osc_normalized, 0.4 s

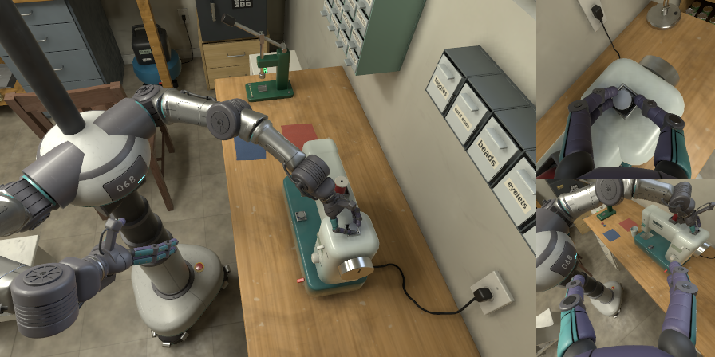R 348 -103 502, -17 80 -57, 98 18 -3, 83, tips 0 -50 96, 8 49 97, -8 49 97. L 591 223 291, 69 5 -72, -14 -97 -21, 18, tips 0 14 95, 8 -13 96, -8 -17 97. Camera 647 -192 997, -34 48 -81, 82 58 0

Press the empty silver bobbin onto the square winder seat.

[0.000, 0.000, 0.000, 0.000, 0.000, 0.000, -1.00, 0.000, 0.000, 0.000, 0.000, 0.000, 0.000, 0.000, 0.000, 0.000, 0.006, -0.059, 0.060, 0.000, 0.000, 0.000, 0.54, 0.000, -0.009, -0.002, 0.000, 0.000, 0.000, 0.000, 0.000, 0.000]
